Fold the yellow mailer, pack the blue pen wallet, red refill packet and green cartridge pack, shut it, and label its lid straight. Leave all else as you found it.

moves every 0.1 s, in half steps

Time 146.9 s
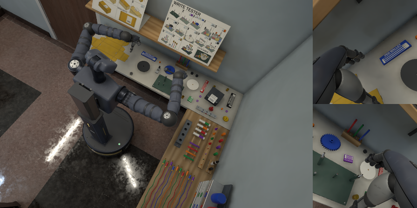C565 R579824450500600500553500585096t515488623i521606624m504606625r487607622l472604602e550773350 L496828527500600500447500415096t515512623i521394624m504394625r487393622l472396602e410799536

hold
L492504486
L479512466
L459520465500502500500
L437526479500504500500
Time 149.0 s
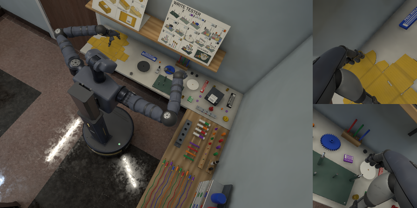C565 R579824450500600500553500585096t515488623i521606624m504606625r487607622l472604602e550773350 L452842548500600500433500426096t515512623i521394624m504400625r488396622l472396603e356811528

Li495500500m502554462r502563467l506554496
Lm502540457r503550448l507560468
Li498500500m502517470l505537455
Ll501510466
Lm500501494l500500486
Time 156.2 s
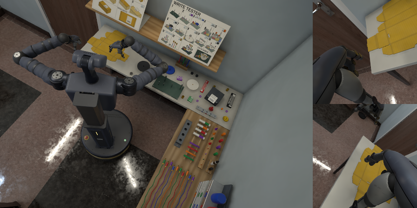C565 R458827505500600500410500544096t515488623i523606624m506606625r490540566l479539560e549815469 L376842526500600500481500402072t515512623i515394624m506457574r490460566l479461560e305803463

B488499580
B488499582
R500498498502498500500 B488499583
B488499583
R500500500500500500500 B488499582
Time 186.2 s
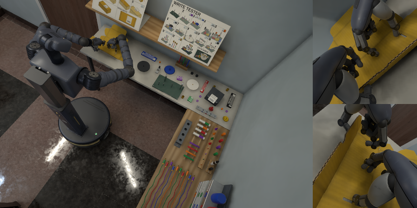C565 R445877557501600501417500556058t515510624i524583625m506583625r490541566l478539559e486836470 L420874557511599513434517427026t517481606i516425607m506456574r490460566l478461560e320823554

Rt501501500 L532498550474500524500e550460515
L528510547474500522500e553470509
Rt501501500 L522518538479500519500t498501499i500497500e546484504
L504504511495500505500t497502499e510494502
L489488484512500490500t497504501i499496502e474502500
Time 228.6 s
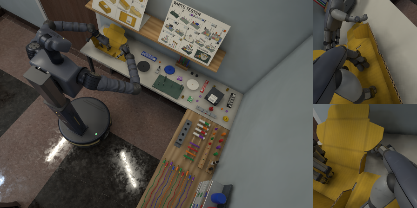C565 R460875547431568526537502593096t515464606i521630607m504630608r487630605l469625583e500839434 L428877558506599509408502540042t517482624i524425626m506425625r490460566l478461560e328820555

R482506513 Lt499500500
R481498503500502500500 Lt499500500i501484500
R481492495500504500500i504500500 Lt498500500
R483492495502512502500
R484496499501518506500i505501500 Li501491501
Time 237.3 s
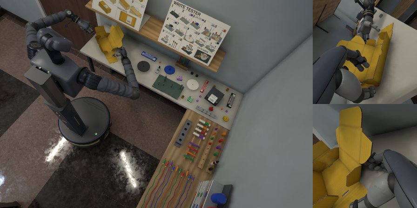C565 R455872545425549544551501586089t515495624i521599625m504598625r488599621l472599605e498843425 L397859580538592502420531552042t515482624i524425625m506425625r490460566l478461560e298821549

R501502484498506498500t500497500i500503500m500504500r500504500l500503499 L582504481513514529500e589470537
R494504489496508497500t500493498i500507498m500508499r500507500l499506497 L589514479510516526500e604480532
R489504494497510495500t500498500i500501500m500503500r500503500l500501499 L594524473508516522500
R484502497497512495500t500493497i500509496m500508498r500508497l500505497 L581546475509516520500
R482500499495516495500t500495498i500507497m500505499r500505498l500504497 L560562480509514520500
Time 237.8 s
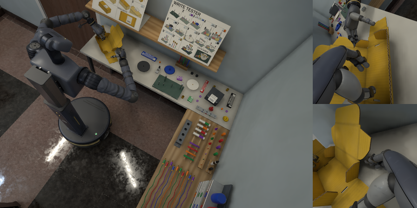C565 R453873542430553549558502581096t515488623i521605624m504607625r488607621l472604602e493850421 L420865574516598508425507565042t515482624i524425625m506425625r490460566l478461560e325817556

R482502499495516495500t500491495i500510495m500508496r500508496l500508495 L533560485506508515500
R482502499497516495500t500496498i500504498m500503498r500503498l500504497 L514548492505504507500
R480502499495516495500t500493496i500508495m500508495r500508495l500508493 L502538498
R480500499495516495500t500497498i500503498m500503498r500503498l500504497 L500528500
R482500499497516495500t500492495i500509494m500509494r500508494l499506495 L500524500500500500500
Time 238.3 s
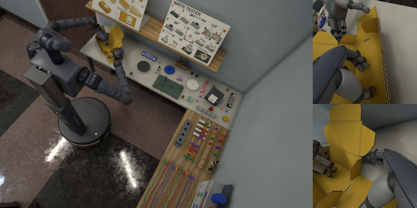C565 R449873542440558555569503572096t515479618i521615619m504616620r488617616l473611597e483861422 L425877573509599511427499569042t515482624i524425625m506425625r490460566l478461560e334821555

R482504497495516495500t497496497i500503497m500503497r500503498l499504497 L500528500i500499501e506504499
R484506499495516495500t498491494i500509493m500509493r500508494l498508493 L498528502e502504498
R483504503495516495500t501496497i500503498m500503498r500503498l499505496
R485504504495514495500t502492493i500509493m500508493r500507493l499506494 Li501496502
R487504504497512495500r500506494l499505495 Lt500498500i501495502
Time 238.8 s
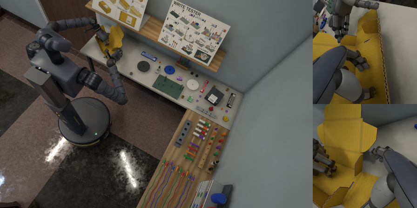C565 R444874541453563562580502559096t515468611i521625612m504626613r488625609l471620590e473868424 L425877572510599510427501569042t515483624i523428625m506425625r490460566l478461560e334821555

R493504503498508498500l498505494
Rt500498497i500501498 L495530503t500498500i501494502
Li501493502
R501502504t500499499 Lt500498500
Li501492501
Li501491501
R501502506 Li501491501
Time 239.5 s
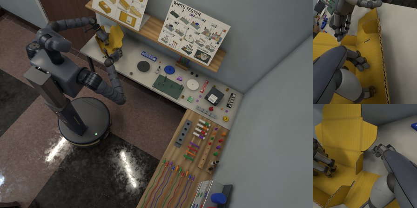C565 R443874541456564563583501556096t515463606i521630607m504630608r488630604l469624585e471870425 L425877572511599510427501569040t515481624i523427625m506425625r490460566l478461560e334821555

R503504507e509496506 L498530502i501491501
Re510496504
Li501490502
Lt500501500
hold
R498502510498500500500 Li502489502
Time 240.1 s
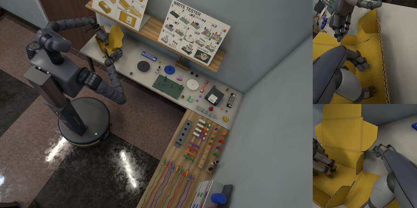C565 R443874542456564563582501557096t515463606i521630607m504630608r488630604l469624585e472869426 L425877572511599510427501569040t515481624i523427625m506425625r490460566l478461560e334821555

R490504521494502499500 L498530502500500502500
R483504528494504497500 Li502488501
R481502529495504495500 L498530502502500502500
R482500525494508497500 Li501488501
R481494517498514500500 Lt500502500i501488501
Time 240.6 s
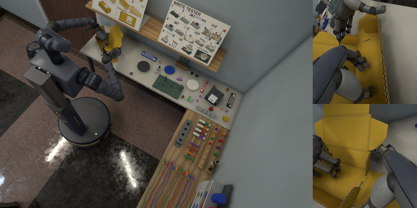C565 R440875547460568562584501553096t515463606i518630606m504630608r488630604l469624585e466872435 L425877573512599509427502569040t515480624i524426625m506425625r490460566l478461560e334822555

R482494513504518503500i504500501
R487498516505524505500 Lt500503501
R495502517507522505500t500501501i503499501r500497503l501499502
R500502510507510505500t500506505i502496503m500498501 Li502487501
R503502505508500503500t501511508i501493505m500496502r500495505l501497503
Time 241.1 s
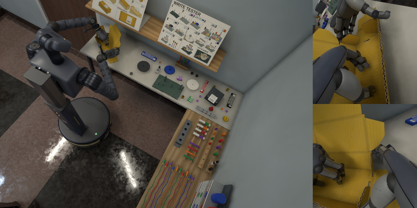C565 R437873550469563571593503537096t513464607i520629607m504630608r488628606l470623586e455876437 L425877573512599509427502569040t515480624i523426625m506425625r490460566l478461560e334821555

R503502505510498502500t502518511i501490506m500494503 Lt500504501
R503502505510498502500t501518510i501491505m500495503r500497503l501498502
R503502505508498503500t501516508i501492504m500496502r500497502l501498502 Lt500505500
R503502505508498503500t501512506i501493504m500497502r500497502l501498503e510498488
R503502505508498503500i501493504m500497502 Li502486501
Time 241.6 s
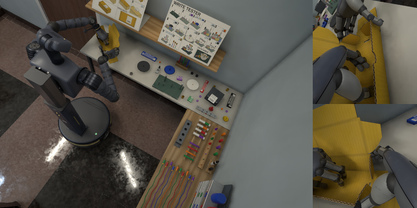C565 R437872549466557575592503539096t514481617i520620613m504623612r488623611l471619590e457876433 L425877573511599510427502569040t515480624i523426625m506425625r490460566l478461560e334821555

R503502505510498502500r500498502l500498502
R501500504510498502500t500504502i501493504m500497502r500498502l500498502 Lt500505501
R502500502508496503500t500506502i501492504m500496503r500496503l500497503
R504498503508496503500t500506502i501492504m500496503r500496503l500497503
R504500503508498503500t500507502i501493504m500496503r500496503l500496503 Li502485501
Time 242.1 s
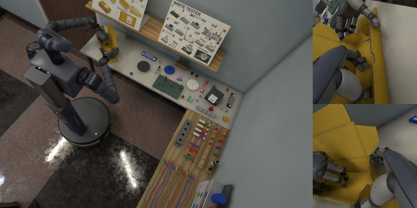C565 R437871549464549579591501541096t514490621i519613617m504617616r488618615l472615594e457876430 L425877573512599509427502569040t515481624i524426625m506425625r490460566l478461560e334821555

Rt500507502i501493504m500496503r500497502l500496503
Rt500507501m500496502r500497502l500497502 Lt500506500
Rt500507501i501493503m500496502r500496502l500497502
Rt500508501i501492503m500496502r500495503l500497503 Li503485500
Rt500509501i501493503m500496502l500497502
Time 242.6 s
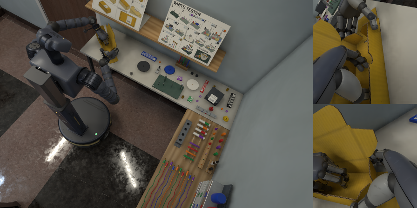C565 R437871549463547580591501541096t514496623i520607621m504611620r488613619l472610598e457876429 L425877573512599509427502569043t515482624i524425625m506425625r490460566l478461560e334822555

Rt500509501i501493503m500497502r500497502l500497502 Lt501504501
Rt501509502m500497502r500498501l500497502 Li502486501
Rt501510502i500493503m500497502r500498501 Lt501499501i500496501m500501500r500500499l501500499
Rr500498501l500498502 Lt501493499i499504500m500504499r500500498l501500498
Rt501512503i500491504m500494503r500493501l500495503 Lt501487498i499507500m500506499r500500497l501500497
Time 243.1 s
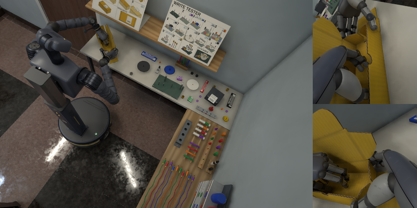C565 R437871549463547580591501541092t514498624i520604623m504606623r488609621l472606601e457876429 L425877572511599510427502569043t514483625i524423625m506426625r490460566l479461559e334821555

Rt501506502i501495502m500497502 Lr500500497
Rt501504502i501496502m500497502r499493500l500495503 Lt502491499i500506500m500501500r500500497l501500497
Rt501501501i501499501m500499501 Lt501500500i500502500m500498500r500500497
Rt501498500i500500501m500501500 Lt500505501i501500500m500497500r500500497l500500498
R503504507t501498500i500500501 Lt500507501m500497500l500499498
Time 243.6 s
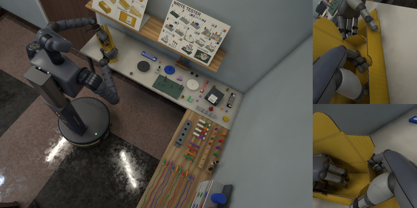C565 R438871549463547580591501541094t514494625i521604625m504603626r487600621l472600605e457876428 L425877572512599509428503569028t515471623i523427624m506429624r491460561l479461555e334822554

Rt501498500i500499500 Li501499501m500498501r499499499l500499499
Rt501499500m500501500 Lt500508502m500498501r499499501l500499501
Ri501500500 Lr500499502l500500502
R501504506t501500500 Lt499508501r500500502l500500502
Lr500500502l500501502
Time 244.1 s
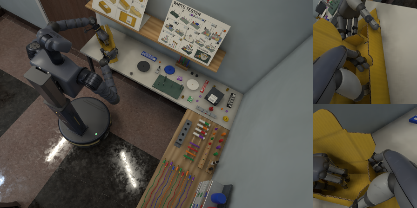C565 R438871549463547580591501541096t515490624i521605624m504604625r487600621l472600605e457876429 L426877572512599509428503569031t516472623i523427625m506426625r490459562l479460556e334822554

Lr500500502
Rt500501500 Li500498501
L493526505t500506501r500500501l501500501
Rt500501500 L495516503r500500501
R501504504498498500500 L498510502501498504500
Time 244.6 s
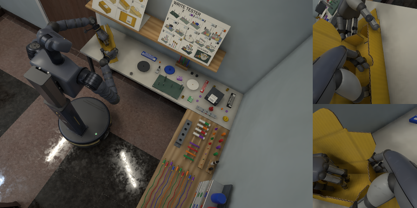C565 R438871549463547580591501541096t515489623i521605624m504604625r487600621l472600605e457876429 L425877572512599509428502569036t515477623i523427625m506426625r490459564l479461558e334822555

R506502503500492500500i500499501 L498508498502494502500l500500501
R512502502500486500500 L499508492502488502500
R516502501500482500500 L500510488500484502500
R520502499500480500500t500502501 L502510486500480500500
R522500500500478500500 L503510484500478500500
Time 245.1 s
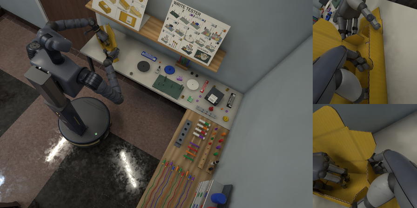C565 R441871549453547575585501552096t515487623i521606624m504604625r487600621l472600605e467872427 L426877570510599510420502559039t514481624i523429625m506426625r490459564l479461559e330821555

R522500500500476500500 L501508482500478502500
R522502502500476500500 L501508480500476502500r500500501e481490503
R522502502500474500500 L504508478500474500500e483488503
R522500502500474500500t500498499i501503499m500504499r500509499l500506497 L504508478500474500500
R522498504500474498500t500496499l501504497 L504508478500476502500
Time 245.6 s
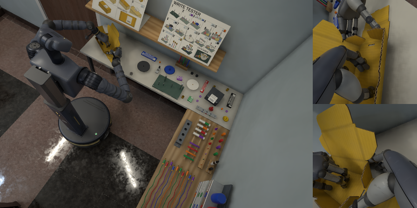C565 R446872549438547563572502569096t515490624i520604625m504604625r487600621l472600605e485859426 L427877566508599513409502542039t514481624i523430625m506426625r490459565l479461559e326819555

R520498503500476498500i501504498l501504498 L503510480500476502500
R516498503500482500500l500504498 L500510486500482500500
Rl499503498 L497510491i501495501m500499500r500500501l500500501
Ri501502499l499503498 L499508494498498502500t501501501i502495501
Ri501501500 L499508496t502501501i502494501
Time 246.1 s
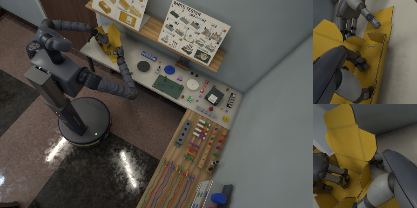C565 R449871549430547553561501579096t515485622i521609622m504608624r487608620l472605602e493850428 L427877563506599513404502527039t514481624i523428625m506425625r490459566l479461559e325818556

Li502494501
R500500500i501499501 L500500500500500500500i501494501
Lt503501500i501493501
Ri500498501
L500502500t500500499
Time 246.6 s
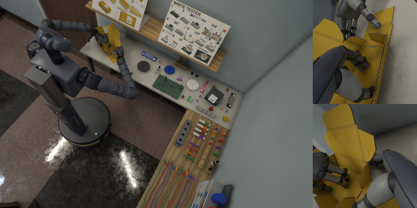C565 R449871549430547553561501579096t515485622i522609623m504608624r487608620l472606601e493850428 L427877563506599513404502527043t516482625i524423626m506425625r490459566l479461560e325818556

Ri500499500 Lt499500500i500498500
hold
R502502500500498500500i500499500 L501508496500498502500i500499500
R504502501500494500500i500502499 L501512492500494502500
R508502501500488500500i500504498 L502512488500488502500t500499500i500499500
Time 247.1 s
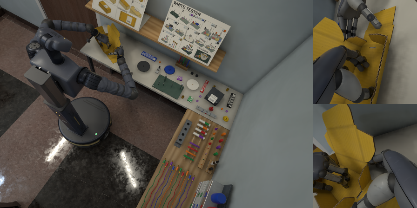C565 R449871549429547553560501580096t515486622i521604625m504608624r487608620l472606601e495848428 L428877563505599513403502526043t514482625i524424625m506425625r490459566l479461560e325818556

R511502504500482500500i500505497 L500512486500484502500i500499500
R511500504500482500500i500506496 L502512486500484502500t502498500
R511500504500488500500i500506497 L502512488500486502500t503498500i501498501
R510500502i500502499 L500512490t504498500
Ri500500501 L499512494t505498500
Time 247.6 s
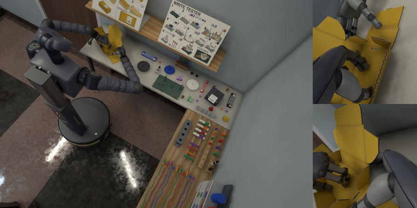C565 R452871549423546543549501587096t515486622i521610622m504608624r487609620l472606601e502835433 L428877561504599514401502513041t513481624i523427625m506425625r490459566l479461560e325817556

Ri500498501 L499512494498500502500t504499500i502496501
Li502495501
hold
L499512496t503500500
R498498498 Li502494501
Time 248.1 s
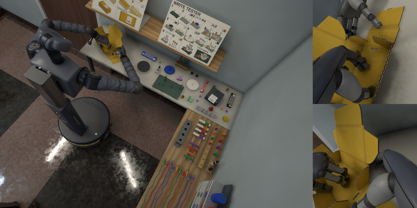C565 R452871549423547543549501587096t515485622i521608623m504608624r487609620l472606601e502835433 L428877560504599514401502513040t515481624i523427625m506425625r490459566l479461560e325817556

hold
hold
R502502498m500501500r500501500
R506502489498502498500t500496498i500504498m500504498r500504498l500503498 Lt503501500i502493501
R510504479497504495500
R512504476497504495500t500493496i500507496m500506496r501506496l500506495 Lt502501500
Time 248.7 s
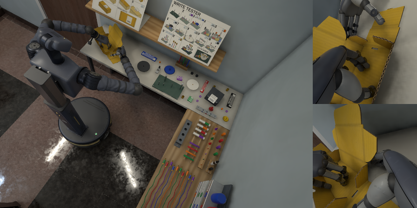C565 R453872546424548544551502586096t515483621i521611621m504611623r487612619l472609599e502836429 L428877560504599514401502513040t516481624i524426625m506425625r490459566l479461560e324817556

R512504476497506495500t500497498i500502498m500503498r501503499l500503498
R506504479497508495500t500494496i500507495m500507495r500507496l500507495 Li502492500
R499506482495510495500t500497498i500503498m500503498r500503498l500503498 L499510496t501502500
R491506490493516493500t499492495i500508494m500508494r500507494l500505495 L502496498t501502501
R484504497493520491500t499496497i500504497m500504497r500504497 L504480503500504502500i501494501
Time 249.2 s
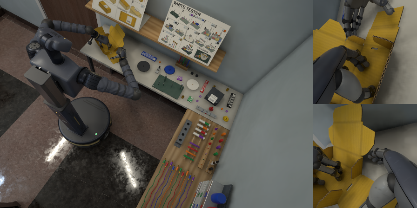C565 R454873541431554548559503581096t515475616i521618616m504619617r488619614l472615594e499842422 L428877560503599513401502513043t516481624i525421625m506425625r490459566l479461560e325817556

R480504499491522490500t499492494i500508494m500508494r500508494l498506493 L502478512502516502500i499500501
R478502498491522490500t500496496i500504497m500504497r500504497l498505495 L495488519502528502500t499500500i498505500
R478502500493522491500t501492493i500507494m500507494r500508493l497508491 L492496523500534500500t498499499i498506499
R482504501493520491500t501495495l498507492 L492500525500536500500
R488504500 L494502525500538502500i500502500
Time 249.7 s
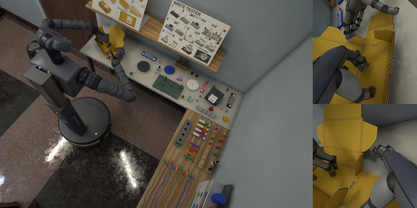C565 R449874541448564557574502567096t515465608i521628608m504629609r487630605l470623587e489855425 L427874565505599513407500537042t515482624i523424625m506425625r490459566l479461560e326817556

R496500499r500501499 L494502523502536502500
R500500500500500500500 L495504519502532500500
L495510517500524500500e518502499
L496518510500514500500
L497524504
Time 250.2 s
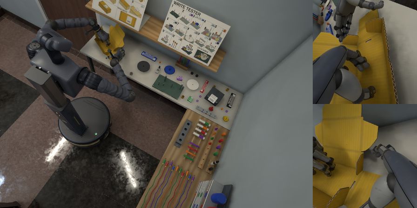C565 R448874541449564557575502566096t516464607i521629607m504630608r487631604l469625583e489855425 L426876570508599511420500560042t515481624i524425626m506425625r490459566l479461560e332819555

L500526500
L498528500
L498530502
Li500496501
Lt500500501
Li501495501
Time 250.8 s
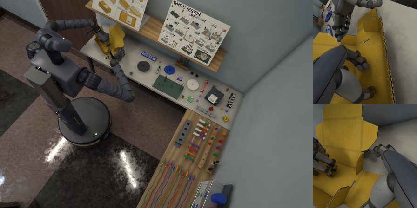C565 R448874541449564557575501566096t516464607i521629607m504630608r487631604l469625583e489855425 L427877569510599511420501560040t515481624i523428624m506425625r490459566l479461560e332820555

Lt501500501
L497530504501500504500i501495502
R503504505 Li501494502
R503504507 Lt500501500
Lt500501500
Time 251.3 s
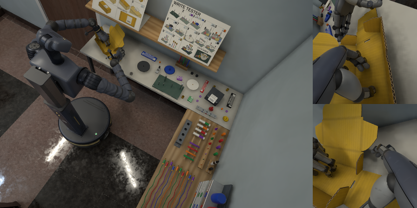C565 R448874541449564557575501566096t516464607i521629607m504630608r487631604l469625583e489855425 L427877570509599511420501560040t515481625i524427625m506425625r490459566l479461560e332820555

Li501492501
hold
Lt500502500i501491501
R499502508498502500500
R491504517496502497500 L497530504502500502500
R484504524495502495500 L497530504500500502500i501491502
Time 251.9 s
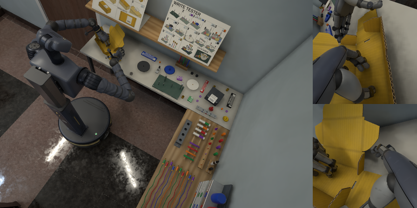C565 R447874543450565557576501565096t516464607i521629607m504630608r487631604l469625583e488856427 L427877570510599511420501560040t515481624i524427625m506425625r490459566l479461560e332820555

R479504527495502495500 Li501490502
R478502523494506497500 Lt500503501
R477494514498514502500 L498530502
R478492508503520505500i503501500e464526518 Lt500503501i501489502
R482498511505524505500i504500500e459530515 Lt500504500i501489501
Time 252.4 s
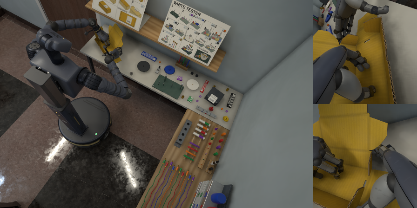C565 R442874546456566561582503557096t516464607i519630607m504630608r487631604l469625583e480862435 L427877570510599510420502560039t515480625i523427626m506425625r490459566l479461560e332820555

R488502510505522505500t500502501r500496504l501497504e462528510 Li501488501
R497502508507510505500t500506504i501496502m500498501
R503502505507502505500t500507505i500496503m500497501r500494505l501496505
R505502505508498503500t501504503i500498502m500499501 Lt500504501i501488501
R505502505506498503500 Lt500504501
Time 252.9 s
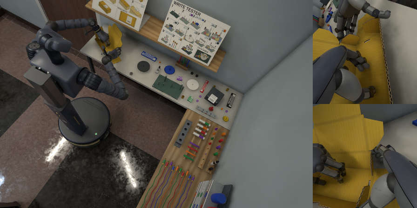C565 R440873548459560568587503549096t515467609i520628608m504628609r488625610l470621588e475866434 L426877570510599510420502560040t515481624i523426625m506425625r490459566l479461560e332821555

R505502505506498503500t500502502i501499501m500500501 Li501487501
R503502505508498503500t500503502i501498501m500499501l501499501
R506500503508500503500t500503502m500498501r500499501 Lt500505501i502487501
R506500503508500503500t500503502i501497502m500498501r500498501l501498502
R505500505508498503500t500503503 Lt500506500
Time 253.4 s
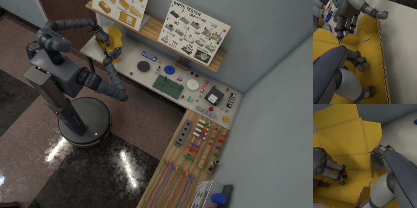C565 R441872548456554572586503550096t515470611i520626610m504627611r488623611l471619590e475866431 L426877570510599510420502560040t515480625i523426626m506425625r490459566l479461560e332820555

R505500505506498503500t500504503i501498502m500499501 Li502486500
R503500505506498503500t500504503i502497502m500498501r500499501
R503500505508498503500t500505502i502497502m500498501l500499501
R504500503508498503500t500504503i502496503m500497502r500499501
R504500503506498501500t500504503r500499501
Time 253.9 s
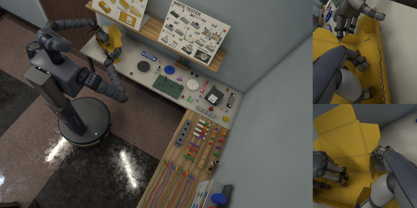C565 R442872548454548575586502552096t514474614i519623612m504624612r488622612l472618592e475867428 L426877570510599510420501560042t515482624i524425625m506425625r490459566l479461560e332820555

R503500505t500504503i502497502
Rt501505502i502495502m500498501r500499501l500499501 Lt500505501i502487501
R501500506500498500500t500506503i502494503m500497502r500498502l500498502
Rt500507503i503494504m500496502r500497502l500497502
R501502504t500508503i503493504m500496502r500497502l500497502 Li501487502
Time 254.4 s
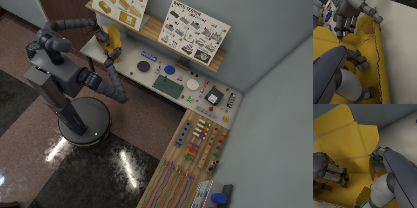C565 R442871548453547575585502552096t514480618i519619614m504620615r488619614l472616594e475867427 L426877570509599511420501560042t515482624i524425625m506425625r490459566l479461560e332820555

Rt500508503i503492504m500496502l500498502
Rt500508502i502492504m500497502r500498501
Rt500508502i502492504m500497502r500498501l500498502 Lt500503500
Rt500509503i502492504m500497502r500497502 Lt500502501
Rt499510503i501492504m500496502l500497502
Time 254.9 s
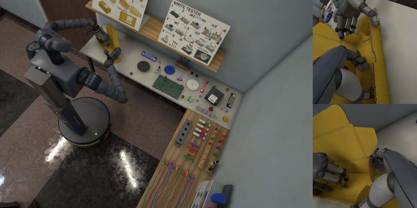C565 R442871548453546575585502552096t515489621i520612618m504615618r488616616l472613596e475867427 L426877570510599510420502560043t515483625i523425626m506425625r490459566l479461560e332821555

Rt500510503i501492504m500496502r500497502 Lt500501500
Rt500509502i501493503m500497502r500497502l500498502 Li502487500
Rt500509501i501493503m500496502r500496502l500497502
Rt500509501i501492503m500496502r500497502l500496503
Rt500509501m500496502r500497502 Lt500501500
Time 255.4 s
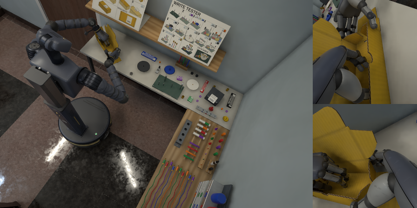C565 R442871548453546575585502553096t514497623i520606622m504609621r488611619l472608599e475867427 L426877570510599510420502560043t515483624i524424626m506425625r490459566l479461560e332820555

Rt500510502i500493503r499497502l500498502
Rt500514503i500488505m500492504r499494502l500496503
Rt501516503r500493501l500495503 Lt501500500
Rt501518504i500487504m500492503r500493500l500495503
Rm500495501l500496502 Li502488501
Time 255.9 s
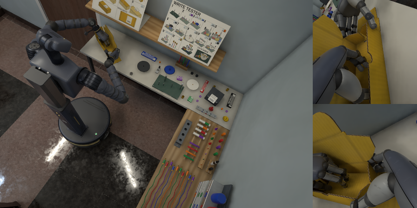C565 R442871547453546575585501553089t514498625i520601625m504601626r487602622l472602604e476866427 L426877570510599510420502560043t514483624i523424625m506425625r490459566l479461559e332821555

Ri500489503 Li502489501
Rt501522502i500486503m500493501r500496500l500496502
Ri500486503
Lt501499501i503489501
R496508511
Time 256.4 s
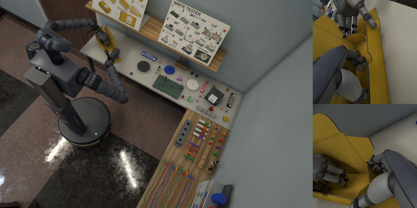C565 R442870547453546575585501553089t514496625i520601626m504599627r487597621l472597606e476866427 L426877570510599510420502560043t514483624i523424625m506425625r490459566l479461559e331821555

R496510511t502522502i500488502
R496510513 Lt502499500
R495510515 Li503490501
R493510515i501490502
R493512515 Ll500500501
